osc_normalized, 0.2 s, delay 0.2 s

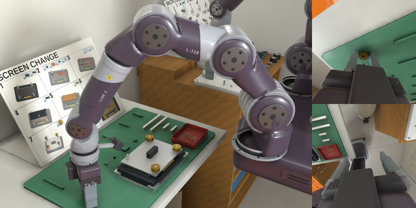R 345 -186 177, 0 0 -100, 0 -100 0, 94. L 408 424 25, 0 0 -100, 82 -57 0, 36. Base. Camera -127 947 682, 47 -75 -47, -84 -54 1

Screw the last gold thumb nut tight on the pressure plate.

[0.000, 0.000, 0.000, 0.000, 0.000, 0.000, -1.00, 0.000, 0.000, -0.001, 0.000, 0.000, 0.000, 0.55, 0.000, 0.000, 0.000]
